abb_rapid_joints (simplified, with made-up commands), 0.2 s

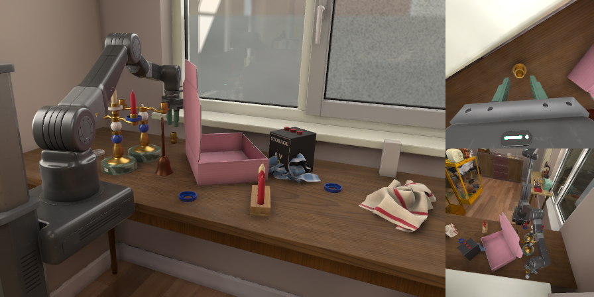R joints -15 71 31 0 78 -142, 787 124 953, -1 0 -100, -40 -92 0, 43. Torso joints 535. Base. Camera -624 -757 1373, 87 39 -31, 41 -91 2
MoveAbsJ [-14.7,71.2,30.6,0.3,78.3,-141.6], v10, fine, tool0;
g_MoveTo 42.9;
Set_torso [535.0];
Set_base [0.0,0.0,0.0];

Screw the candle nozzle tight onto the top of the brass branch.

MoveAbsJ [-14.7,71.5,30.7,-0.1,77.5,-142.4], v30, fine, tool0;
Set_base [0.0,-0.2,0.0];
